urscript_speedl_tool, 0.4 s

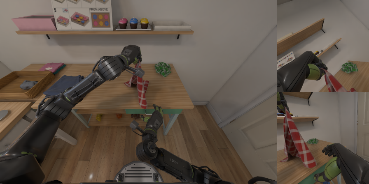R 60 467 294, -24 58 78, 80 -34 50, 78, tips 15 0 124, 21 94 126, 4 93 125, -13 93 122, -28 93 108. L 3 237 469, 29 70 66, -30 72 -63, 0, tips 13 -43 123, 22 -48 125, 5 -49 126, -12 -47 122, -28 -49 109. Base. Head 0 46. Camera 1429, 0 72 70, 100 0 0

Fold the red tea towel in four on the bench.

speedl(in_tool([0.000, 0.000, 0.000, 0.00, 0.00, 0.00]), a=5) # right
rq_move(48) # right
set_thumb([0.000, 0.000, 0.000]) # right
set_index([0.000, 0.000, 0.000]) # right
set_middle([0.000, 0.000, 0.000]) # right
set_ring([0.000, 0.000, 0.000]) # right
set_little([0.000, 0.000, 0.000]) # right
speedl(in_tool([0.006, -0.002, 0.005, -0.24, 0.13, 0.23]), a=5) # left
rq_move(255) # left
set_thumb([0.000, 0.000, 0.000]) # left
set_index([0.000, 0.000, 0.000]) # left
set_middle([0.000, 0.000, 0.000]) # left
set_ring([0.000, 0.000, 0.000]) # left
set_little([0.000, 0.000, 0.000]) # left
set_base([0.000, 0.000, 0.000])
set_head([0.00, 0.00])
